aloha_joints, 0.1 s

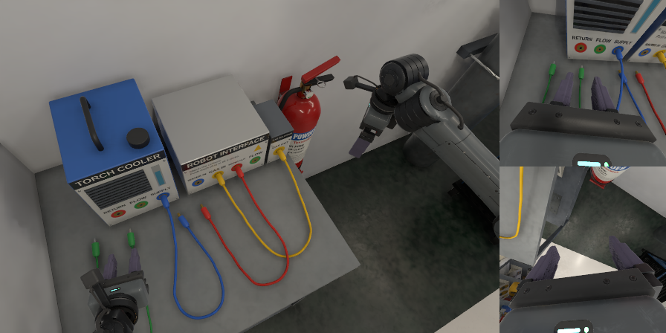R joints 39 -7 -13 70 15 -109 144, 616 -120 150, 1 3 -100, 59 -81 -2, 94. L joints 42 73 -79 81 4 0 -99, 593 511 89, 83 -14 -54, -17 -98 0, 36. Torso joints 549. Base. Camera 341 380 774, 44 -27 -86, -45 -89 6
[0.733, 1.269, -1.384, 1.416, 0.070, 0.008, -1.732, 0.39, 0.675, -0.118, -0.230, 1.228, 0.257, -1.906, 2.518, 1.00, 0.549, 0.000, 0.000, 0.000]

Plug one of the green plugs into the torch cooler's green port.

[0.739, 1.159, -1.379, 1.288, 0.074, 0.016, -1.741, 0.39, 0.675, -0.118, -0.230, 1.228, 0.257, -1.906, 2.518, 1.00, 0.548, 0.000, 0.000, 0.000]
